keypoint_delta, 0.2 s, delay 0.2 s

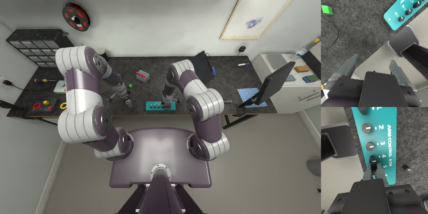R 51 814 392, 0 100 0, -4 0 100, 16. L -241 676 375, 0 100 1, 60 1 -80, 94. Base. Head 0 64. Camera 859, 0 90 43, 100 0 0

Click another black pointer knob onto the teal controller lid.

R500497499499501517500501485 L500499499500501500500500500 B500500500
